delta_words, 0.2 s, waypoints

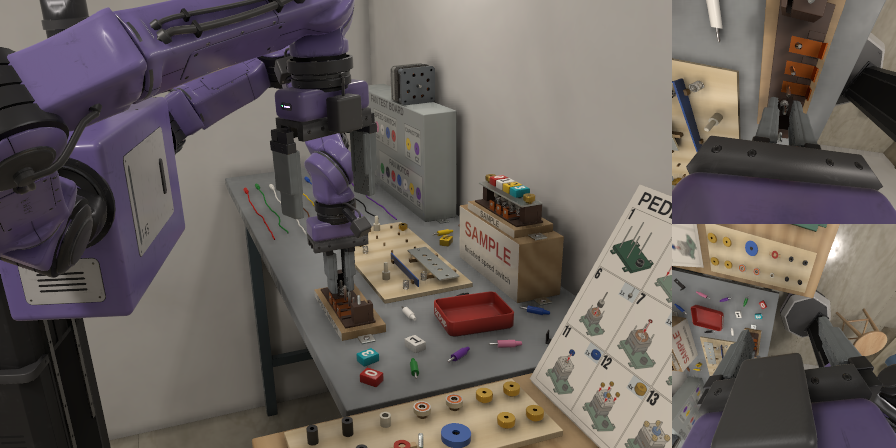R -21 232 722, 1 100 0, -77 0 -64, 94. L -22 505 1062, 1 100 0, -96 0 -28, 19. Base. Camera 545, -2 35 94, 100 6 0

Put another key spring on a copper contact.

R away 1 tipaway 0 L up 37 away 3 tipaway 0 close 1 B500500500
